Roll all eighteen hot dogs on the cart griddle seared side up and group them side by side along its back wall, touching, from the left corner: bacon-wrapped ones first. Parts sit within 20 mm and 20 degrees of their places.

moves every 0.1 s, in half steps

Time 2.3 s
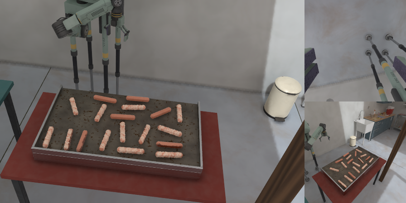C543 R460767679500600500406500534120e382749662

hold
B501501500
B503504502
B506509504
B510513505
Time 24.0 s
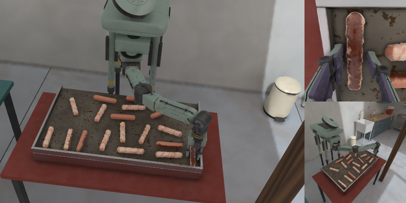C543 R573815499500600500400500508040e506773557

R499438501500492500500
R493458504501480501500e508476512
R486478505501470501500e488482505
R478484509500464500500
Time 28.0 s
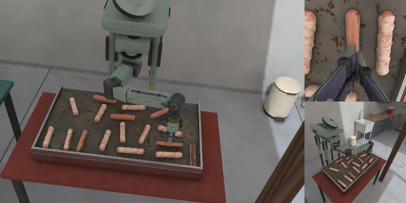C543 R543808512500600494496494400000e466769558

R505518490482500501500
R506516492484498501500
R503514494487500501500
R502516496
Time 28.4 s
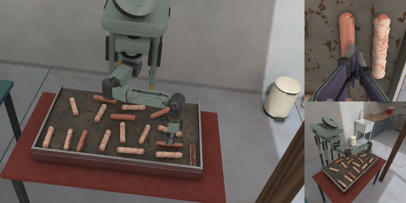C543 R544811511499599483497483402000e464769558

R501520499497500500500
R500514503
R501506510
R500506524
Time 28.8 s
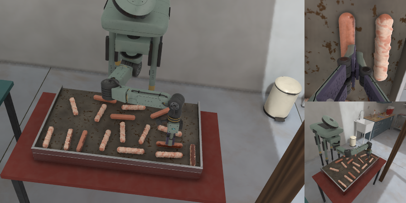C543 R544813512499598482496482402000e463770558

R501506540e484494506
R502508547
R501510543
R500500524
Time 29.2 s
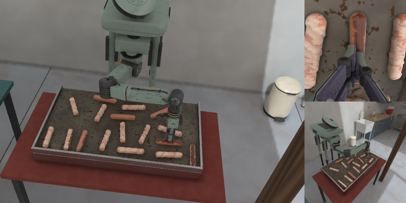C543 R544813521499598482497482402000e460769559

R500484508503500500538
R499474496510500499500
R496472490518500499500
R492476485524500500500
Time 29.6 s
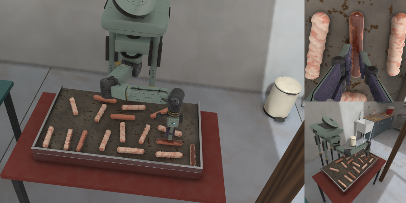C543 R543809520500600491497491400017e462769559

R494478487524500500500
R498484491516500499500
hold
hold
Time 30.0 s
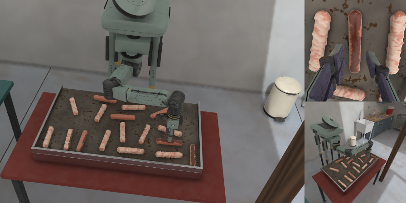C543 R543806518500600500497500400038e465769558

hold
R504516499e500500500
R507532499
R506542500
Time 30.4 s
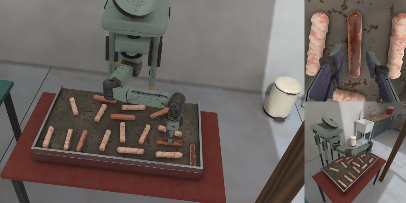C543 R544810518500600500497500400038e465770558

R503544500500500500484
R500536500
R500524500
R500514500
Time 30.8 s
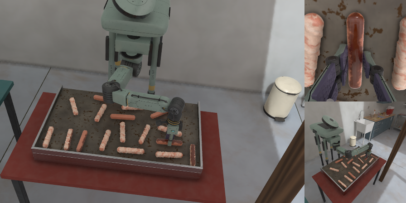C543 R544816518500600500497500400024e464774557

hold
hold
R500474500e506480503
R497446500e508468506
R487436504500504500500e498466510
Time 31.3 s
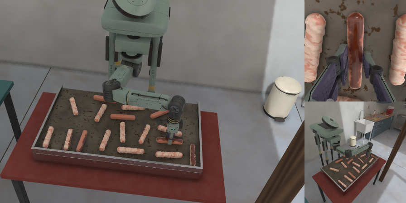C543 R544811518500600500496500400024e465771557

R471454507500510500500
R449470512500516500500
R428480517500518500500
R408484521500520500500e419490533
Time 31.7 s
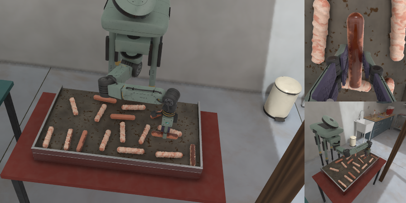C543 R534804520500600500487500401024e457768561

R397488524500520500500e410492541
R393490525500520500500e410498547
R390492525501522501500e413498553
R393494525503522500500e418474567
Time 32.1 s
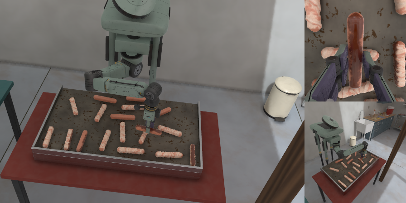C543 R512802525500600499472499404024e438767570

R393494525503520500500e420472573
R393496525501520501500e426490570
R393500525500520500500e430504569
R393500525500522500500
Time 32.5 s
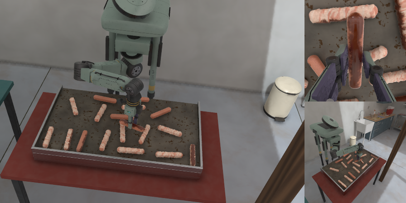C543 R490802530500600499458500409024e422764585

R393500525501520501500
R391502526501520501500e446512571
R393504525501520501500e452494581
R393504525501522501500e461480587
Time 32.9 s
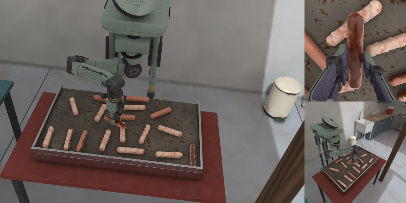C543 R468802536500600500446500416024e410766601

R391504526501522501500e467488582
R396506525500520500500e470504574
R394508524500520500500e471512570
R403508521500520500500e478512558
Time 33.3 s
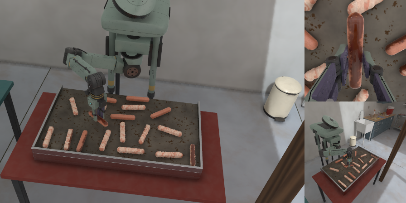C543 R445803541500600500433500425024e403766617

R419510518501520501500e484512547
R438516516501518501500e489512535
R458518511501514501500e492510524
R480510505
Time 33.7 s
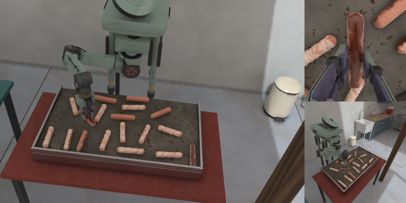C543 R432806544500600500425500434024e401768625

hold
hold
R501516499
R501534499
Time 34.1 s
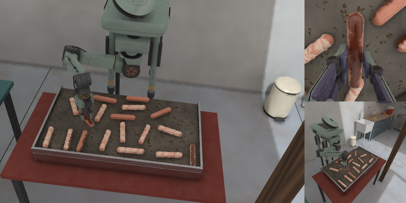C543 R431809544500600501424500435024e400769626

R500544500
R500542500
R501530501e495512507
R500520500497502500508e498504507
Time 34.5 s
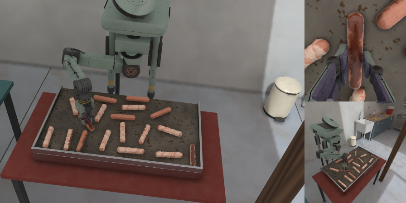C543 R431816544500600500424500435024e399774626

R500508500
R500504500500500500500
hold
hold
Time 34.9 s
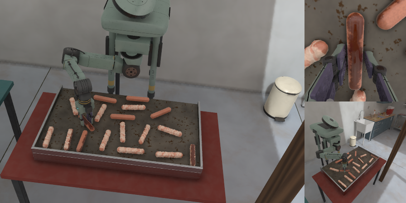C543 R431817544500600500424500435032e399774627

hold
R500468500
R501438499500500500468
R514424495500494500500
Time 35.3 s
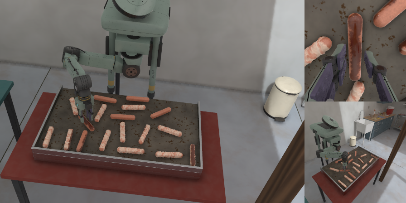C543 R431811544500600500424500435032e400771626

R530434489500488500500e517462474
R552452477500484500500e520466460
R572468469500480500500e524474443
R591482463500478500500e529482430
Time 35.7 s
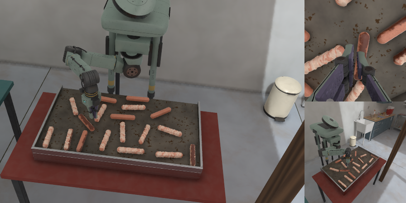C543 R444800539500600500433500426000e404765618

R604486457500478500500e536480421
R607492454500478500500e542482418
R610492454500478500500
R608496455500478500500
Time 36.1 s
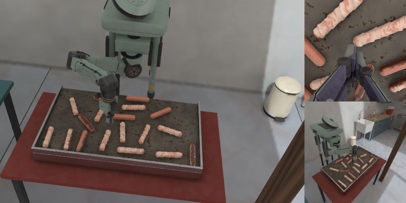C543 R466798530499600500445500416000e412761601

R610498454499478499500e557492418
R608500455499478499500e563490424
R607498457499478499500e568492427
R608498455499478499500e574496427
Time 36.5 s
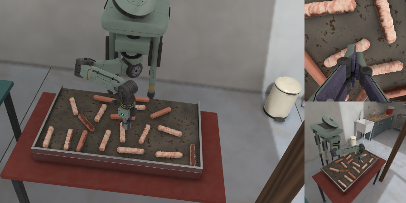C543 R488797520500600500459500409000e426759584

R607500454499478499500e580498430
R611502453499478499500e587500432
R607504454499478501500e591504439
R608504455497478500500e595504443
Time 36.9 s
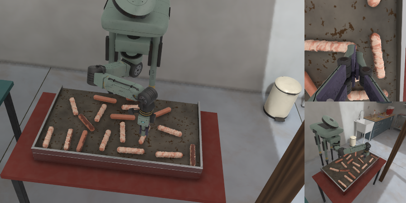C543 R511798511499600501475500403000e444759570

R608504455499478499500e600506449
R608504452499478499500e605508455
R605506455499480499500e609508462
R600506458497478500500
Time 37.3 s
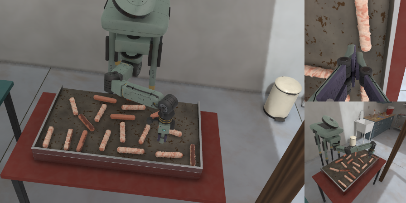C543 R534799502500600501490501401000e466761561

R582508465497478500500
R559510473499482499500
R541510479499486499500
R516508488
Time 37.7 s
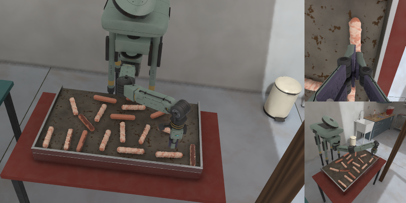C543 R545800497500600500502500400000e482763557

hold
R499500499
hold
R500502500499498501500
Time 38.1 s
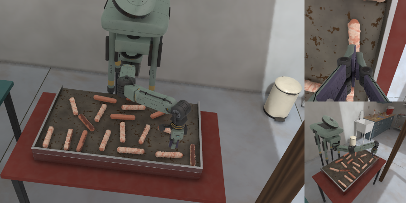C543 R546801497500600500502500400000e483764557

R496514498493498501500
R492526494486500499500
R488534492483500499500e452504504
R489534491483500499500e456500505
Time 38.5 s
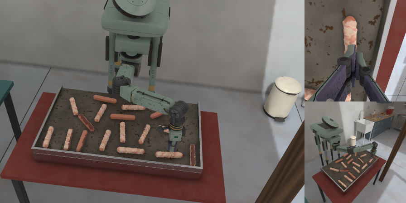C543 R544806495500600490503490401000e477765557

R490530492483500499500e460504504
R492526494486500499500e469508501
R494524497e482508501
R500522500
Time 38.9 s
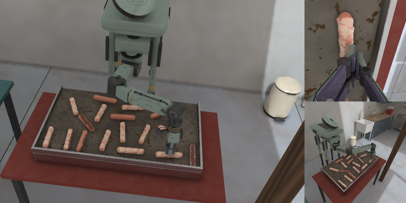C543 R543811494500598482503482402000e470766558

R500514503
R499506511
R499506528
R499506547
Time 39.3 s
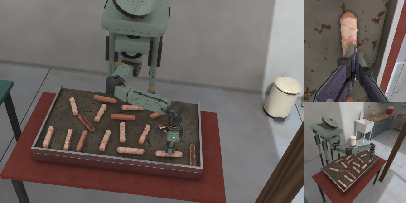C543 R543812498500598482502482402000e468766558

R499508552
R499510550e473496509
R499500528e485490508
R500486506
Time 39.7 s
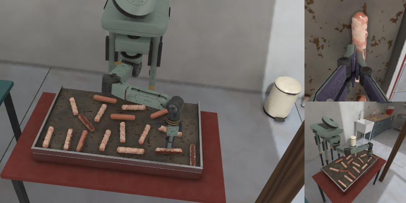C543 R542812506500598482503482402000e463764560

R501486477
R502496460
R500510467
R501516486
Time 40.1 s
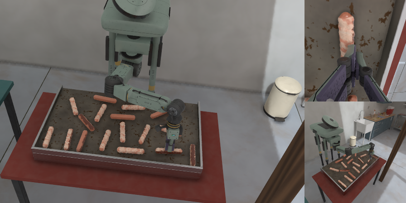C543 R542812500500599483503483401000e467765559

R501510501
R499506511
R500506530e478494509
R498506548e474490510
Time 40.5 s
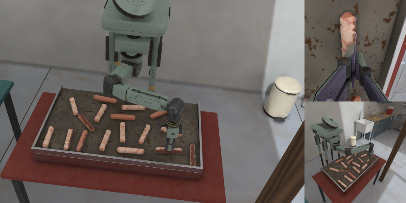C543 R542812504500598482502482402000e465765559

R499508555e473490512
R498510548
R500500527
R499484511503500500540
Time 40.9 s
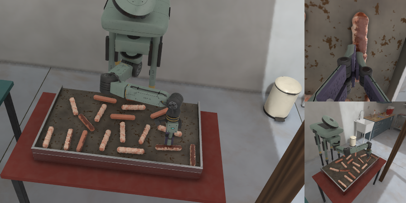C543 R542812512500598482503482402000e461763561

R499476496510500499540
R496478487518500499540
R494482481524500500540
R495482483523498501534
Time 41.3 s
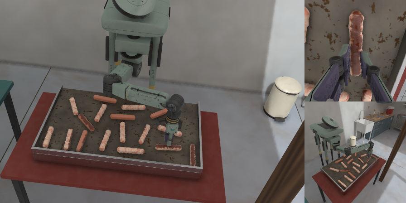C543 R541807509501600496503496400021e465764560

R496486490515498502500
hold
hold
hold
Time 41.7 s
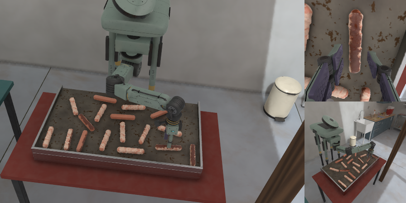C543 R541806508500600500504500400042e469764559

R504516499
R510534499e502510496
R508544500e494516497
R504542502499500499484e492514497
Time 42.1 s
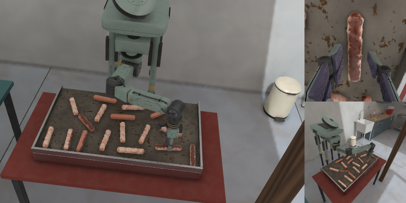C543 R542812508500600500503500400042e468766558

R500534500
R500526500
R499514499
hold
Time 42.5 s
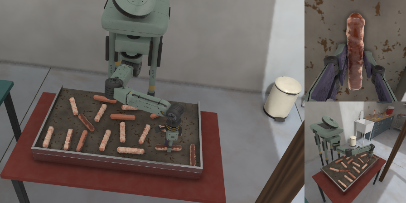C543 R542817508500600499503499400028e467769557

hold
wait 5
R499472499
R499444499501502501500
R503438500500510500500
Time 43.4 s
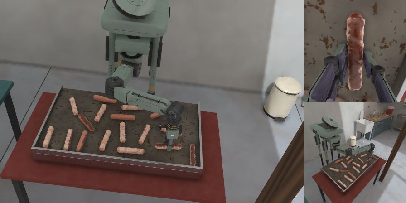C543 R542811508500600500503500400028e468767558

R504460502500520500500
R506478500500528500500e510480505
R507486499500534500500e511482503
R511490498500538500500e514484503
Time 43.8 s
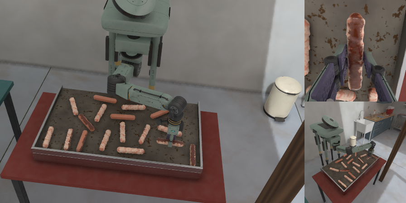C543 R543805508500600500485500401028e470763559

R513494499500540500500e514492501
R513494499500538500500e514494501
R513494499500538500500e514494501
R513494499500538500500e514492501
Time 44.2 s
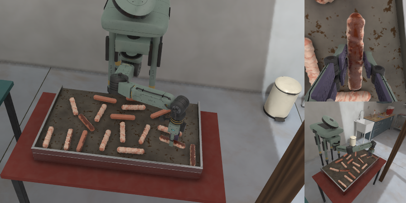C543 R546804508500600500458500409028e473761559

R514496498500538500500e514494501
R513498496500538500500e514494501
R511500498500538500500
R513498499500538500500
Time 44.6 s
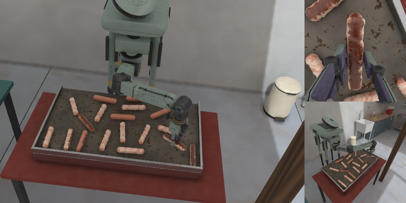C543 R549804507500600500435500424028e476760559

R513498499500538500500
R513500499500538500500
R511502498499538501500
R513502499499538501500e514492503
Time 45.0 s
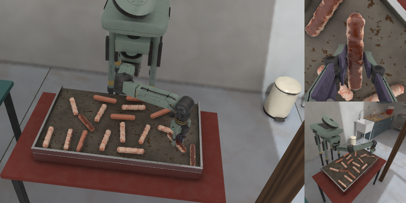C543 R551804507500600500417500445028e479760559

R514500498500538500500e514490503
R514500498500538500500
R511502498500538500500
R513506499500538500500
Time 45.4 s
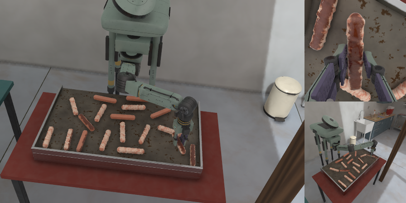C543 R554804507499600500405499469028e482758559

R513504499499538499500
R513504499500538500500
R509506498500538500500e513494502
R507508499500532500500
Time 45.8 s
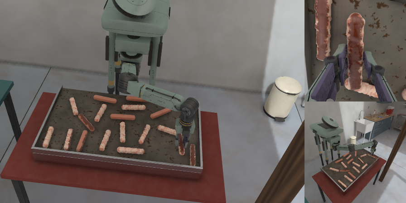C543 R556805506499600500400499497028e485758559

R506508500499524499500
R501504501500512500500
R500502500500504500500
hold
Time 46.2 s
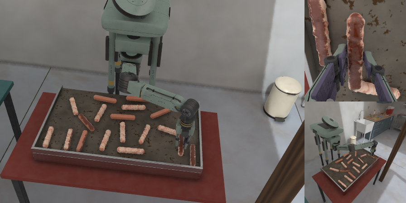C543 R557807506499600500400499508028e485758559

hold
R517508477
R532522455
R530542462
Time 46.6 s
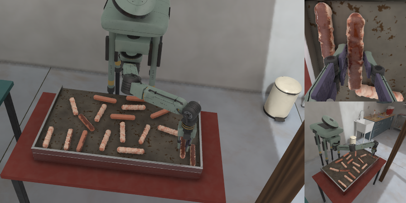C543 R560809502500600500400500508028e491761558

R516550480
R515540492
R519522497
R520508498
